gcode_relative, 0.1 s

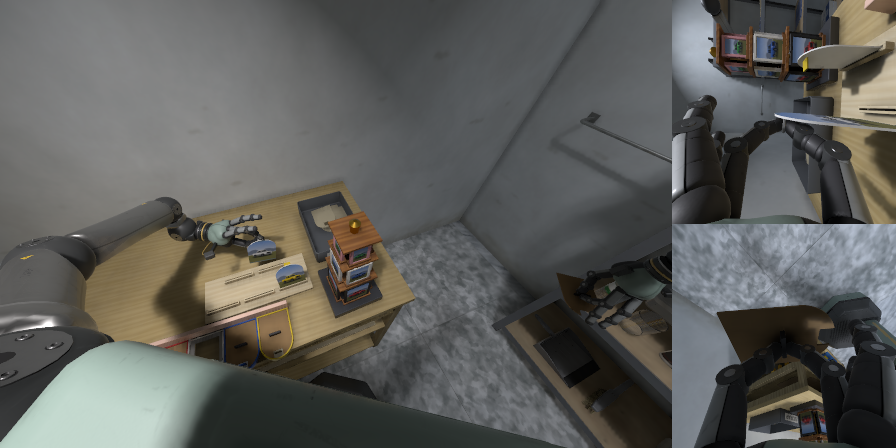R 517 -624 133, 2 25 -97, -100 9 1, 0, tips 0 -10 144, 23 78 145, 0 8 146, -23 86 142. L 493 336 169, 13 -98 -13, -3 13 -99, 0, tips 0 9 144, 23 -81 144, 0 -7 146, -23 -79 144. Base. Head 11 50. Camera 132 15 743, 63 13 -77, 19 -98 0

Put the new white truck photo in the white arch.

T1 G91 G1 X-0.4 Y0.0 Z0.3 A0.0 B0.0 C0.0 S0.1
T2 G91 G1 X-0.1 Y0.4 Z12.5 A0.0 B0.0 C0.0 S0.5
